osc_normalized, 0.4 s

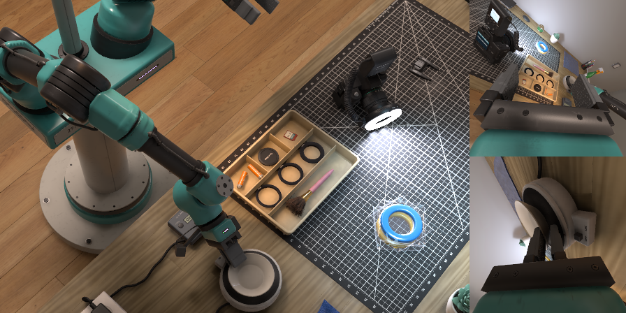R 786 -160 56, 80 -6 -60, -60 7 -80, 13. L 462 247 347, 96 6 -28, 18 -88 44, 94. Camera 1190 -674 1590, -34 40 -85, 72 69 4

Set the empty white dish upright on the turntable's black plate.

[0.002, 0.004, -0.009, -0.001, 0.004, -0.002, 0.41, 0.000, 0.000, 0.000, 0.000, 0.000, 0.000, -1.00]
